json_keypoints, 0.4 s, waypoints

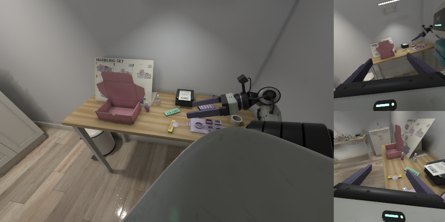R 287 -447 169, 84 38 -39, 29 -92 -27, 128. L 358 284 262, 39 -92 -7, -92 -38 -10, 128. Base. Head -51 40. Camera 124 -66 492, 49 -59 -64, -77 -63 0
{"right": {"points": [186.4, -492.8, 216.3, 265.6, -379.4, 188.9, 308.3, -515.4, 149.0]}, "left": {"points": [311.9, 393.8, 270.3, 290.3, 255.4, 254.8, 426.4, 311.6, 269.3]}, "base": [0.0, 0.0, 0.000], "head": [-0.884, 0.698]}

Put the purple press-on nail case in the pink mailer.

{"right": {"points": [188.9, -556.9, 206.9, 298.9, -487.8, 152.1, 274.8, -630.9, 123.1]}, "left": {"points": [311.3, 394.8, 270.3, 289.7, 256.3, 254.7, 425.8, 312.6, 269.2]}, "base": [0.0, -0.1, 0.000]}
